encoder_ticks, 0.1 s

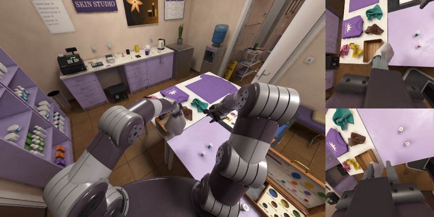R joints 27 22 2 112 22 28 31, 466 -353 1198, 35 2 -94, -91 -24 -34, 37. L joints -36 7 47 69 1 17 -40, 511 -142 1231, 51 -38 -77, -85 -33 -40, 2. Torso joints 876. Base. Camera 23 -7 1755, 70 -4 -71, -6 -100 0
2355,2293,2070,3327,2295,2365,2405,37,1637,2128,2585,2829,2058,2245,1589,2,876,0,0,2048

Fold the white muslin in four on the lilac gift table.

2360,2275,2093,3364,2388,2344,2393,40,1647,2132,2567,2825,2072,2295,1526,0,876,0,0,2048
